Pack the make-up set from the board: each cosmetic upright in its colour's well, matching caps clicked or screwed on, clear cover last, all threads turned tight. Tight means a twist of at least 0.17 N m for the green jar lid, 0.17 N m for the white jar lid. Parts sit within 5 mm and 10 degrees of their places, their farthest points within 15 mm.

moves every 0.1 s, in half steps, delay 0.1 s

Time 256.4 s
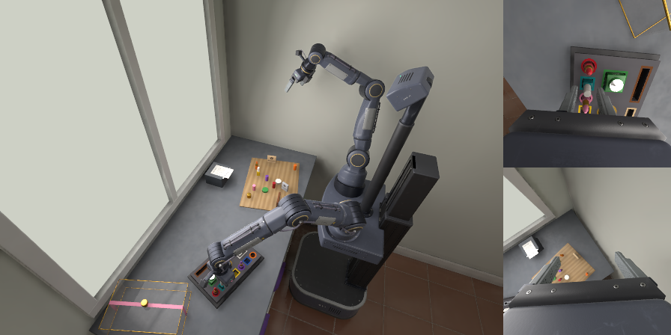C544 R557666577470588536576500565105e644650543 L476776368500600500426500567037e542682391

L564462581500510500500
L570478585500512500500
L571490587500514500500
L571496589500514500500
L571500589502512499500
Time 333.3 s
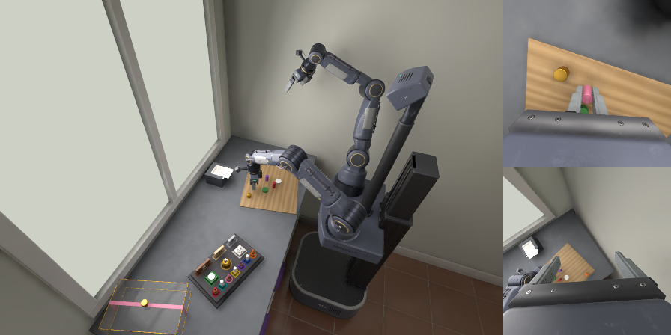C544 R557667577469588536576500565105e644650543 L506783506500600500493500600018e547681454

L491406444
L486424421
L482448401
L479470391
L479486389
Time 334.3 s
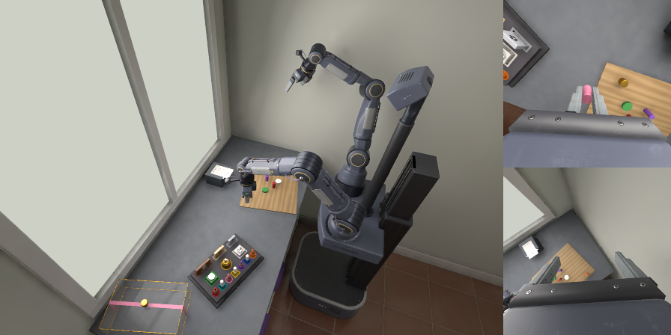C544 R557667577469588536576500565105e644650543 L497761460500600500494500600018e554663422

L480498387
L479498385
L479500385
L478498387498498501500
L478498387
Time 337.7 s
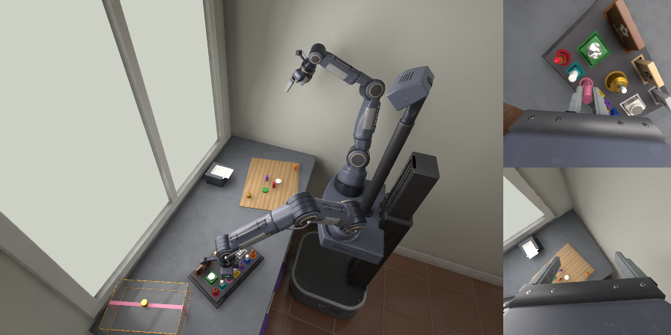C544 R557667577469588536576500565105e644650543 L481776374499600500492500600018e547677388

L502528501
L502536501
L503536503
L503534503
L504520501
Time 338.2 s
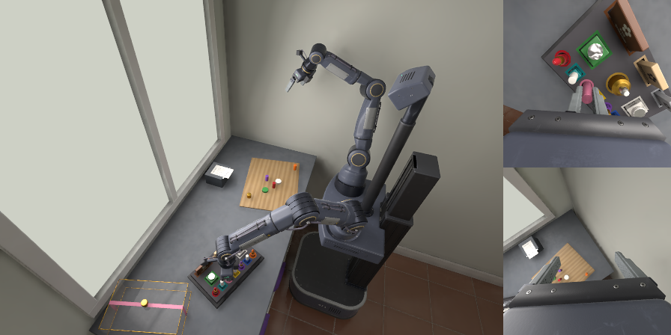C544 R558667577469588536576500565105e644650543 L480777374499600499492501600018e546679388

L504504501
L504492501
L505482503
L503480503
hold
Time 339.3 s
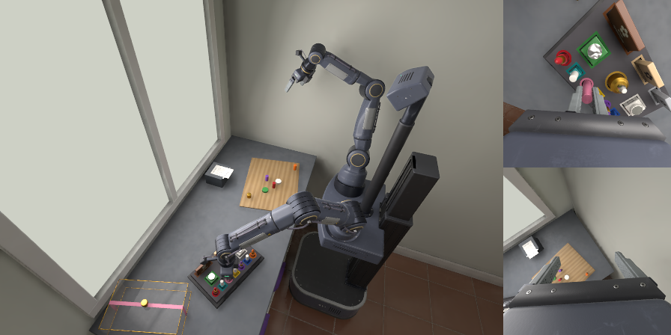C544 R557666577469588536576500565105e644650543 L480775374499600500492500600018e547677388

hold
hold
hold
L503498503502500499519
hold
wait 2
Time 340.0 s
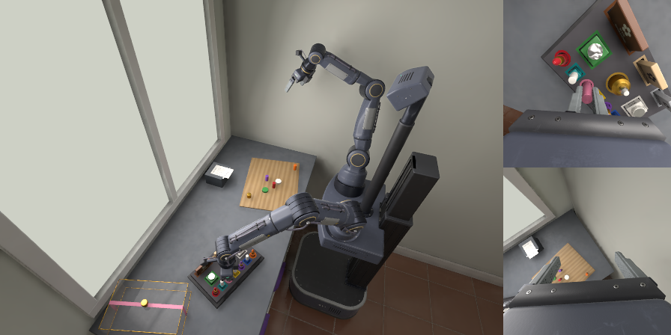C544 R557666577469588536576500565105e644650543 L480777374499600500492500600018e547678388

hold
hold
L502480499
L502452501
L509434522
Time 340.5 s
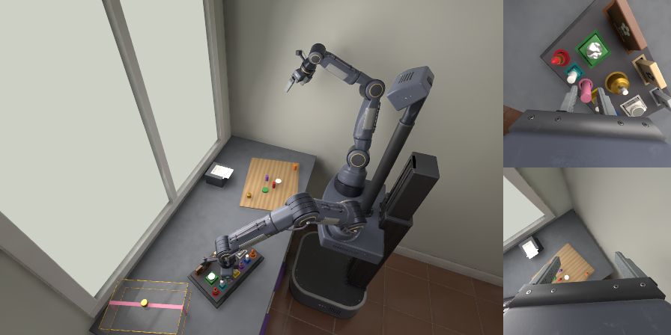C544 R557667577470588536576500565105e644650543 L481776374500600501492499600037e547677388

L520440559
L529458589500502500500
L534474605
L535488606499502498500
L533494607
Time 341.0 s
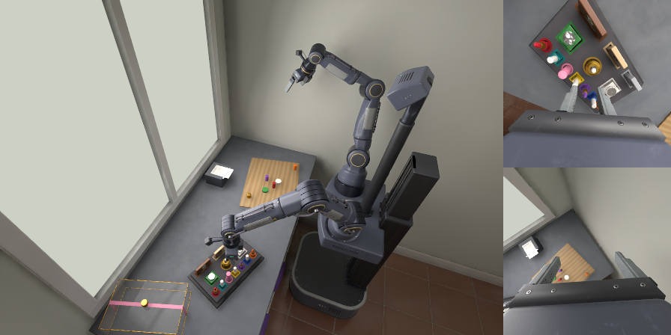C544 R557667577470588536576500565105e644650543 L486764391499600500493499600037e555667394

L533498607500502500500
L536498610
L535498608500502500500
L534498605500502500500
L533500607
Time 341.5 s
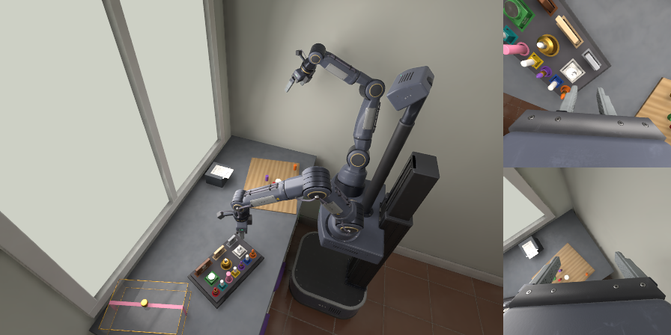C544 R557667577470588536576500565105e644650543 L494763419500600500494500600037e558661403

L533500609502502499500
L535498606502502499500
L534498605500502500500
L534498605500502500500
L535500608
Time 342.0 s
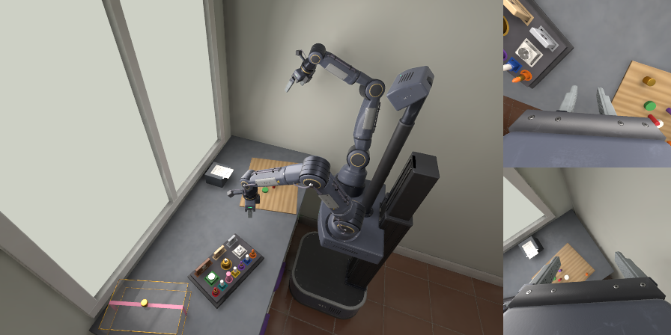C544 R557667577469588536576500565105e644650543 L503763448500600500496500600037e558660414

L533498609500502500500e491510551
L533498607500504500500
L533498609
L535500606
L534500605502502499500
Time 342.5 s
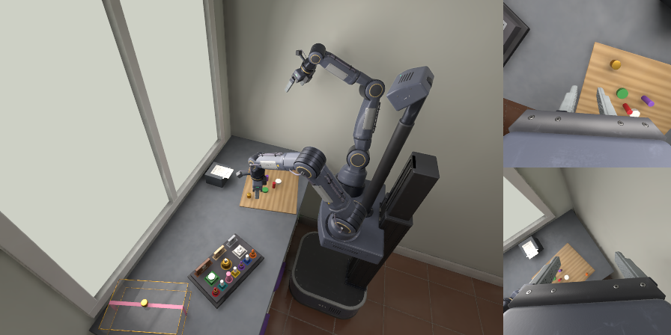C544 R557667577469588536576500565105e644650543 L511763477500600499498501600037e556662429

L535498606
L532500605
L535504606501502502500
L534512605
L533524601500502500500
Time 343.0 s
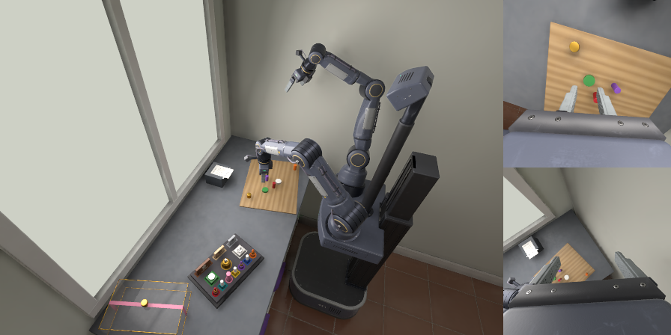C544 R557667577469588536576500565105e644650543 L520763506500600500499500600037e557668448

L526542586
L519558561
L511556534
L505538511
L502516499
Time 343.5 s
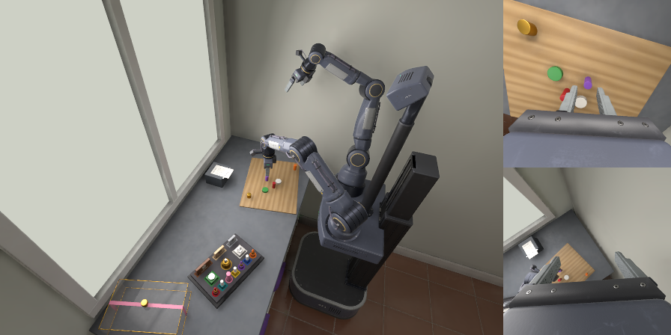C544 R557667577469588536576500565105e644650543 L526775526500600499500501600037e557679464

hold
hold
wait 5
L499500496
hold
L499500496
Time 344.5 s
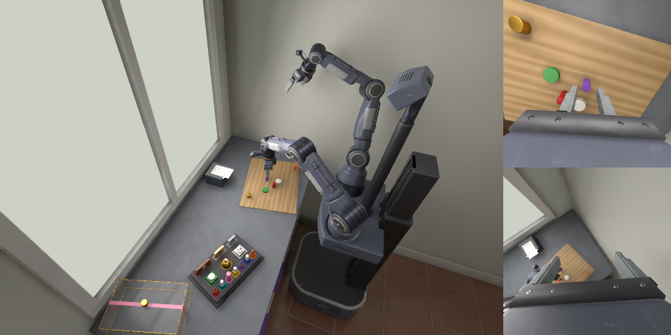C544 R557667577469588536576500565105e644650543 L526777526500600500500500600037e556680465

hold
hold
L501516496
L501534496502502499500
L501540496
L501532498
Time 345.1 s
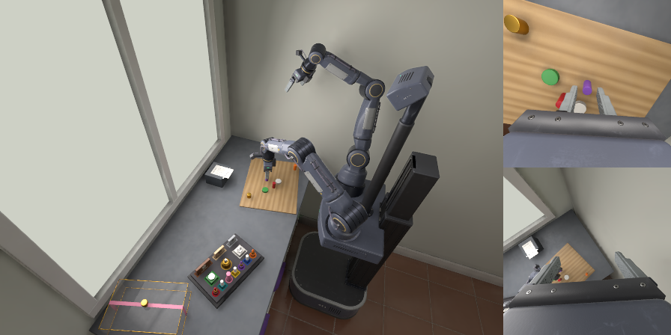C544 R557667577469588536576500565105e644650543 L525781525500600500501500600037e555681466

L501524498
L501512498
L501504498
L501500498
hold
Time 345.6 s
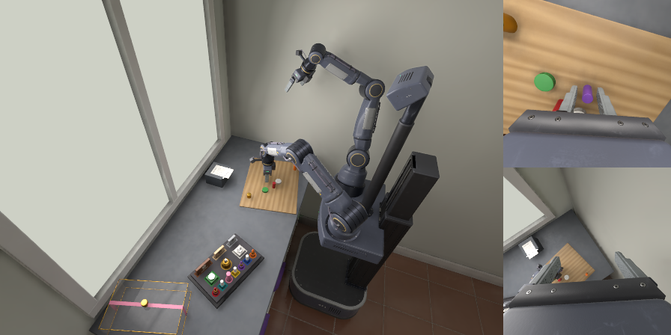C544 R557667577469588536576500565105e644650543 L525787525500600500501500600037e554684467

hold
hold
L501498498500500500463
hold
hold
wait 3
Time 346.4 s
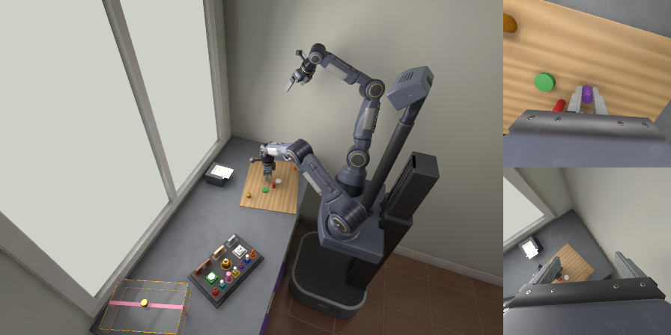C544 R557667577469588536576500565105e644650543 L525787525500600500501500600018e554684467

L501484498
L501456496
L498428486
L495410470500498500500
L489408449
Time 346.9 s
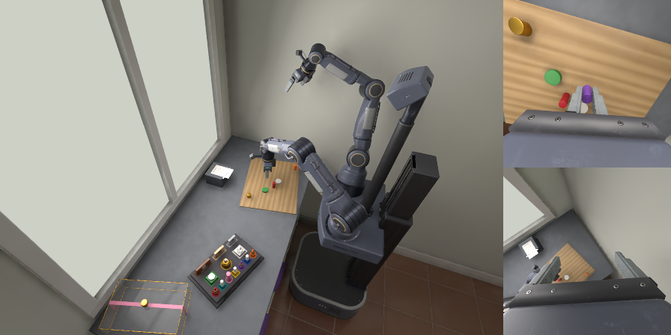C544 R557667577469588536576500565105e644650543 L525776523500600500501500600018e556680464

L484424427500498500500e502448430
L478446408500496500500e499454423
L477466396500496500500e501460420
L478484394500496500500
L476492388
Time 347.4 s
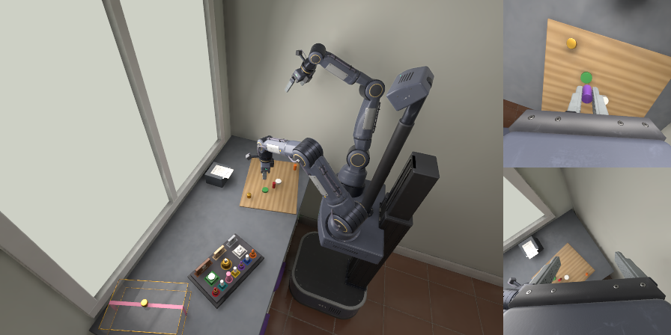C544 R557667577469588536576500565105e644650543 L520761502500600501498499600018e558666446

L474496389498496499500
L474498389
L475500391500496500500
L477500390
L477498390500496500500
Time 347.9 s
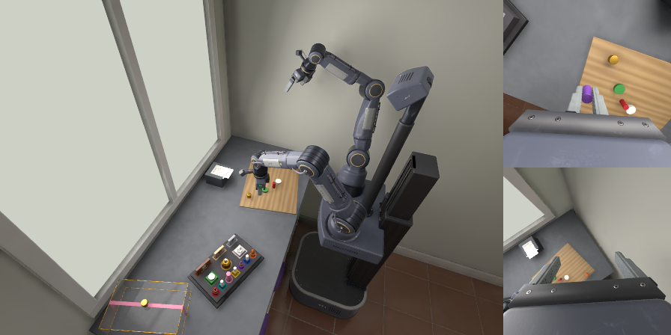C544 R557667577469588536576500565105e644650543 L513761473500600501495499600018e559660427

L475498392
L475498392498498501500
L477498390498496501500
L478498394500496500500
L475500391500496500500
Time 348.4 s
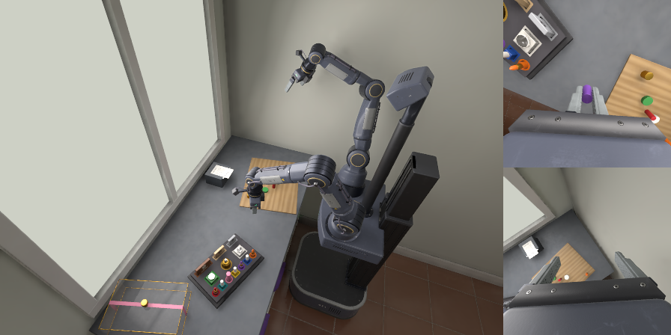C544 R557667577469588536576500565105e644650543 L506761444500600500492500600018e562658412

L474500389
L475498391500496500500
L477498390
L478498394498496501500
L475502392
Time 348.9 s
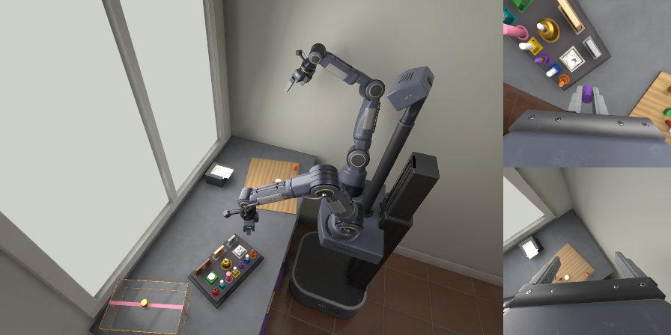C544 R557667577469588536576500565105e644650543 L500761415500600501489499599018e563658402

L475504391500498500500
L477510398500498500500
L481516412
L488518441
L496518472
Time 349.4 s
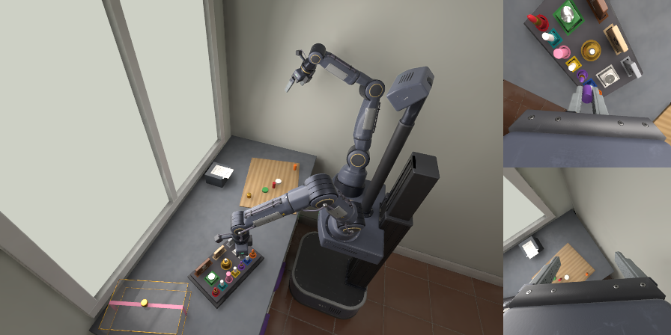C544 R557667577469588536576500565105e644650543 L494764389500600501487500599018e560663395

L500512494
L502506501
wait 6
L502498501
hold
L502498501
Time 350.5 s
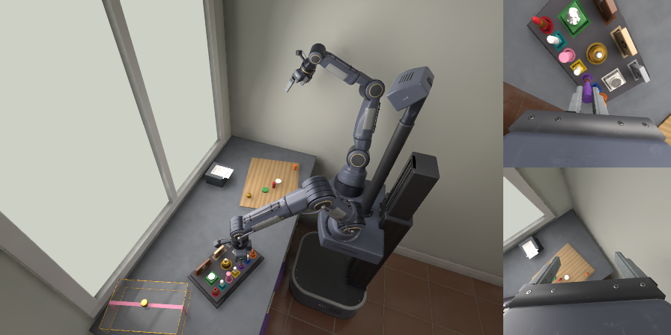C544 R557667577469588536576500565105e644650543 L493766388500600500487500599018e558664394

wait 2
L502512499
L502528499501500502500
L502536499
L502534499
L502532499
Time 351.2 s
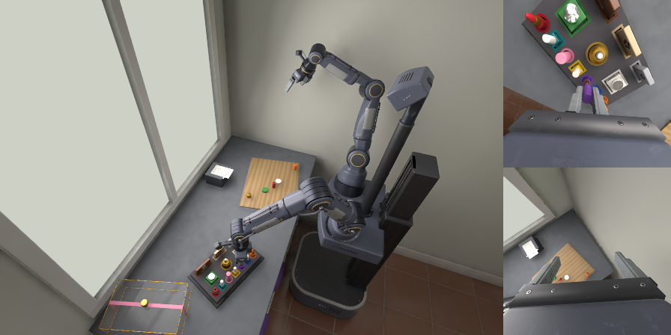C544 R557667577469588536576500565105e644650543 L493771388499600501487499599018e557666394

L502530499
L502526501
L502524501
L502526501
L502534499
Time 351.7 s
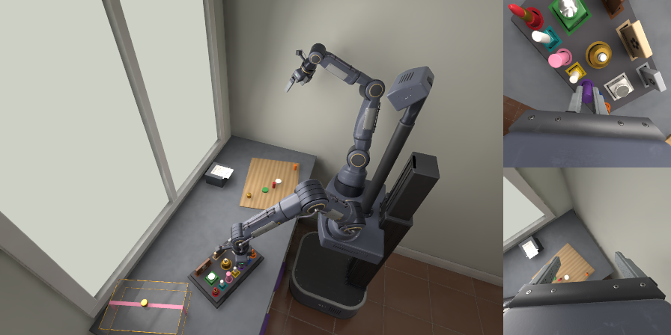C544 R557666577469588536576500565105e644650543 L493777388499600500487500599018e553668393

L502534501
L504532501
L504518501
L504504501
L502492501
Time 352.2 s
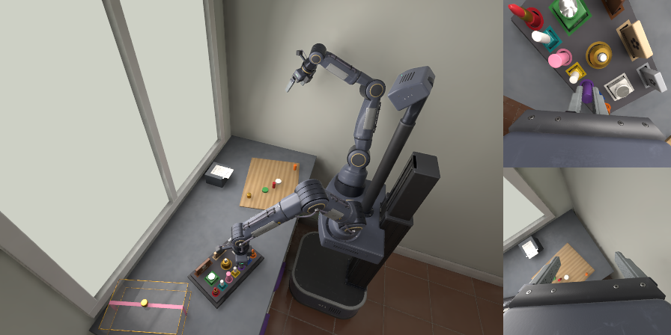C544 R557667577469588536576500565105e644650543 L493777388499600500487500599018e553669394

L502482501
L502480499
hold
hold
hold
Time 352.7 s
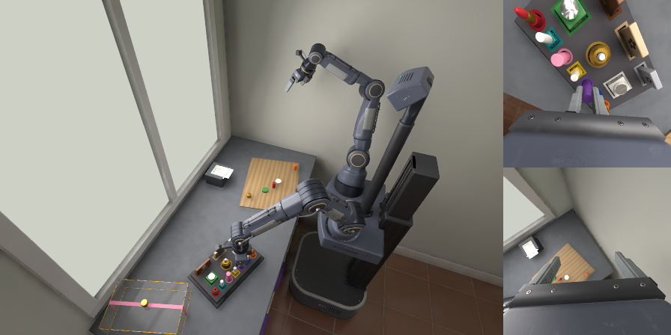C544 R557666577469588536576500565105e644650543 L493775388499600500487499599018e555667394

hold
L502508501
L502516501
hold
hold
L502498499
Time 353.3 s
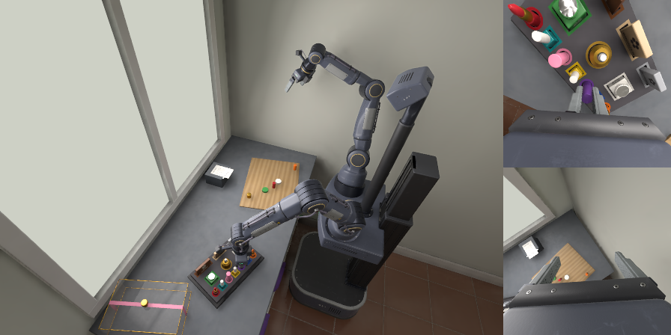C544 R557667577469588536576500565105e644650543 L493777388499600500487500599018e554668394

hold
L502498501500500500519
hold
hold
hold
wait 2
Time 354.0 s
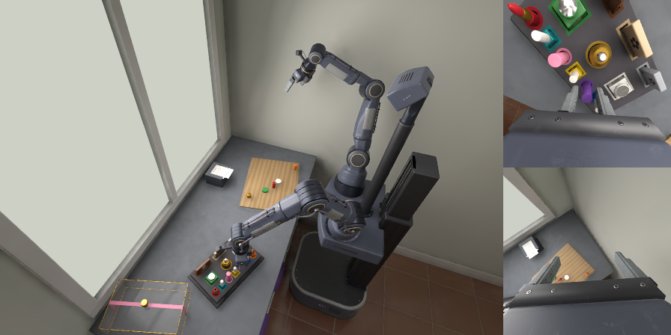C544 R557667577469588536576500565105e644650543 L493777388499600500487500599037e554668394

L502494499
L502470499
L504442507
L516436537
L528450571500498500500
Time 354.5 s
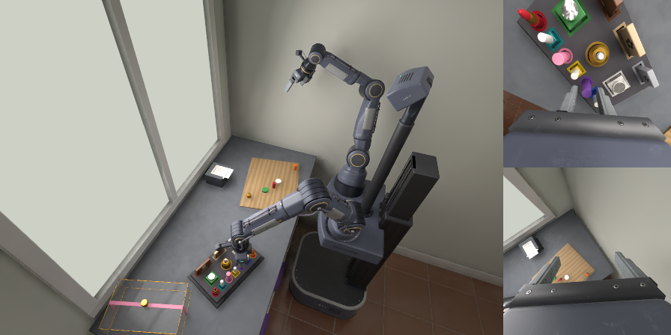C544 R557667577470588536576500565105e644650543 L493771389499600500487499599037e557666394

L533468594
L535482602500496500500
L538492603
L537496601499496498500
L538498603e503492524
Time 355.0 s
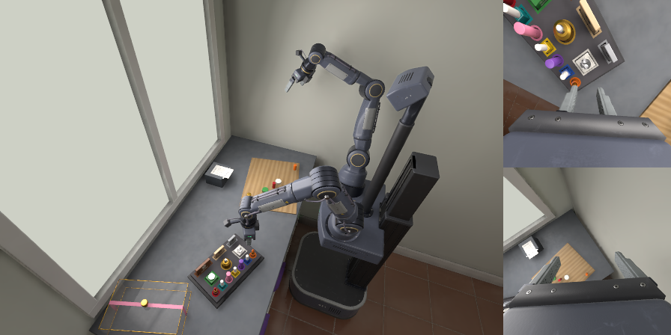C544 R557667577470588536576500565105e644650543 L501763412499600500485500599037e564658401

L539500605500496500500
L538500603
L537500601502498499500
L538498603502496499500
L539498605
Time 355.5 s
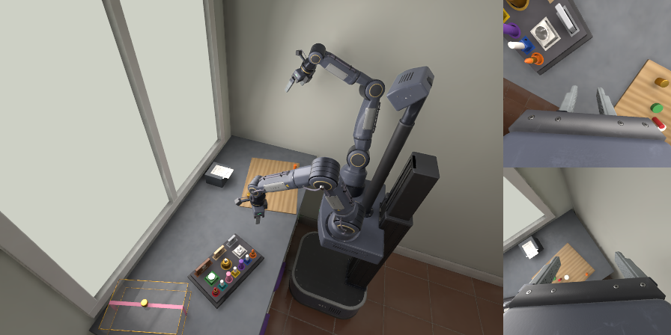C544 R557667577469588536576500565105e644650543 L511764440499600500482500598037e565656409

L536500604500496500500
L536500604
L537498606502496499500
L537498601
L537500601500496500500
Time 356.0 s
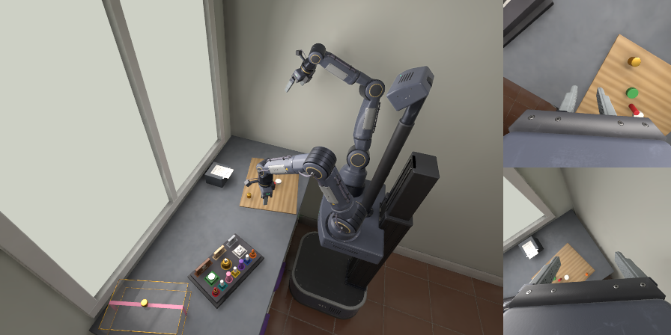C544 R557667577469588536576500565105e644650543 L520764468500600500479500598037e563657423

L538500603
L539502605
L537508600502496499500
L534520598
L533532593
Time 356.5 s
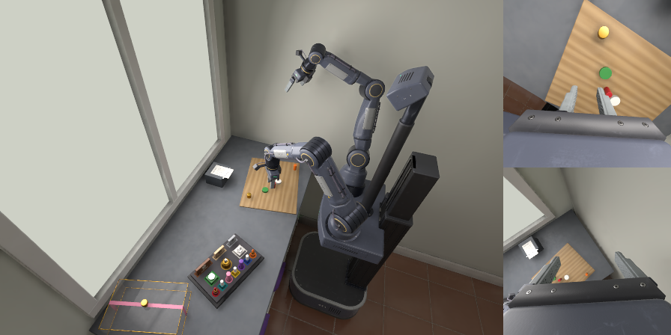C544 R557667577469588536576500565105e644650543 L530764495500600499476501597037e563660441

L526548570501498502500
L517556543
L508546519
L501526504
L499510496
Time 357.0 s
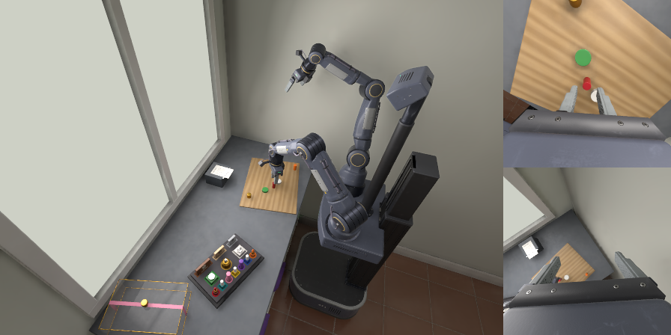C544 R557667577469588536576500565105e644650543 L535776512500600499474501597037e562669457

L501502496
hold
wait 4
L499498496
hold
hold
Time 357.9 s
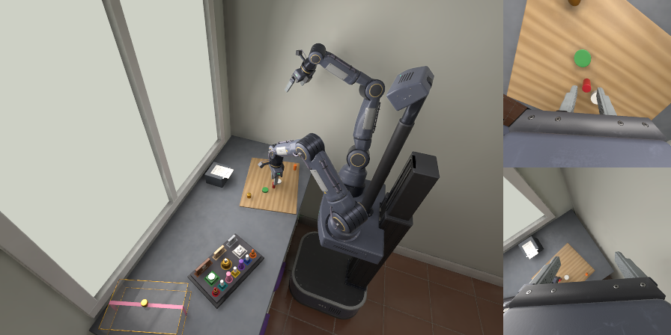C544 R557667577469588536576500565105e644650543 L535778512499600500474500597037e562669457

hold
L501516496
L501534496501500498500
L501540496
L501532498
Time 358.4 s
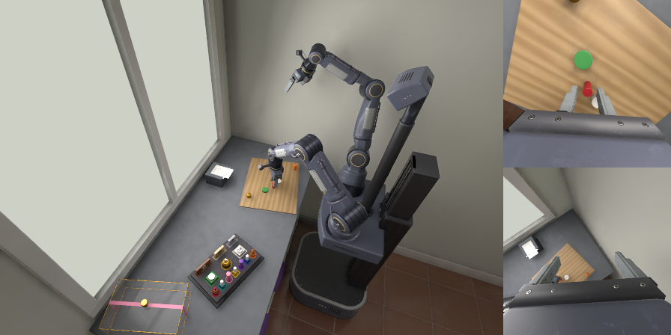C544 R557667577469588536576500565105e644650543 L535782511501600500474500597037e560671458

L501522498
L501514498
hold
hold
hold
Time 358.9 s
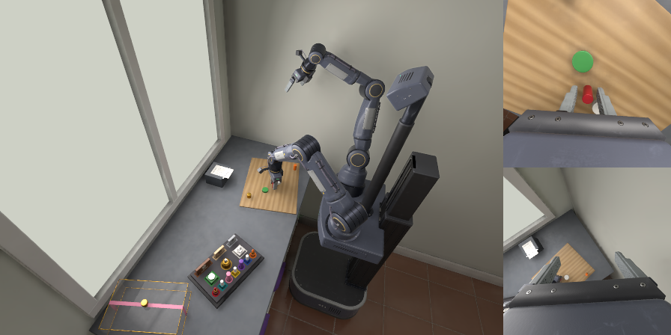C544 R557667577469588536576500565105e644650543 L535787511501600500474500597037e559674460

hold
hold
L501498498500500500463
hold
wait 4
L499484498
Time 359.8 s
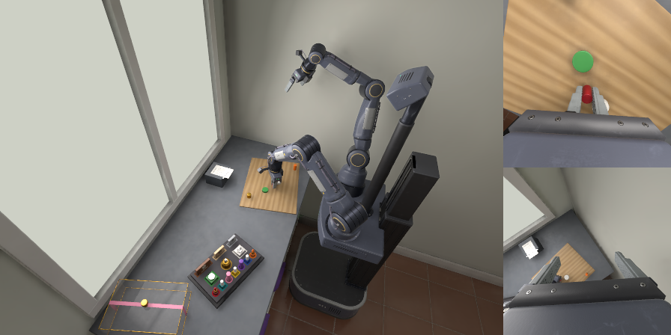C544 R557667577469588536576500565105e644650543 L535787511501600500474500597018e559674460

L499456496
L496428489e509466462
L492410473e513456446
L480408450e511454434
L472424429e509460426
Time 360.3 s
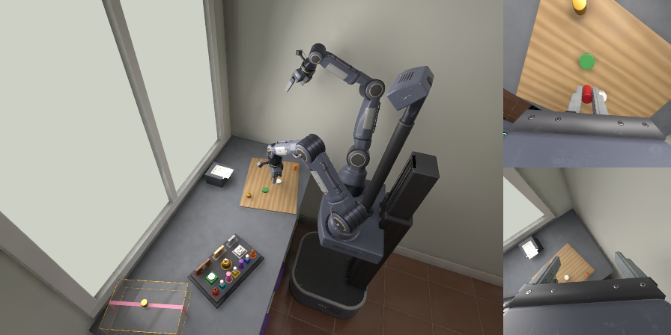C544 R557667577469588536576500565105e644650543 L533771508500600501474500597018e561667453

L463448413e502470426
L458468404e499478429
L456482396
L456494396
L456498396
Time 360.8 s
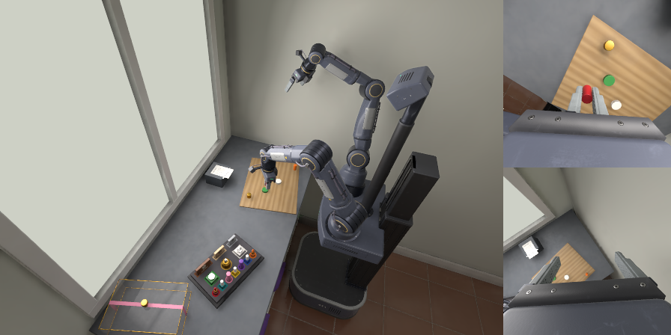C544 R557667577469588536576500565105e644650543 L523761483501600500474500597018e562659433

L456500398
L456500398
L455498395
L455498395
L456500398
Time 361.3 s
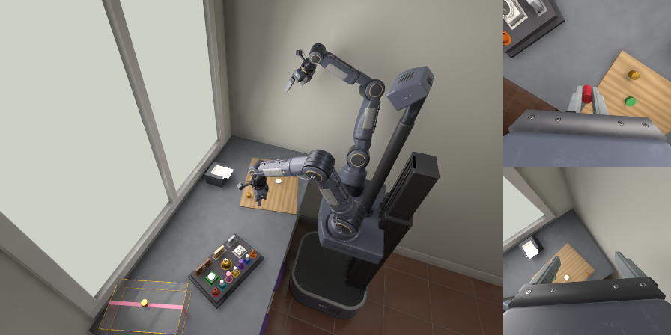C544 R557667577469588536576500565105e644650543 L511761456501600500474500597018e562657419

L456500396
L455498395
L456498398
L457498400
L457498400
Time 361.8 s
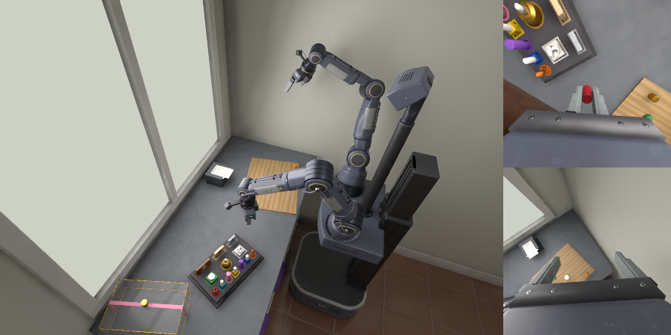C544 R557667577469588536576500565105e644650543 L499761429501600500474500597018e561659408

L456500398
L456500398
L456498398
L456498398
L457500400
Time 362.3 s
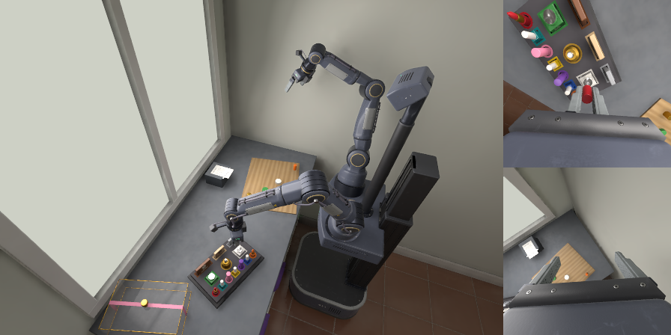C544 R557667577469588536576500565105e644650543 L487761402501600500474500597018e556664400

L456500396
L456500398
L456500398
L457502400
L459508408
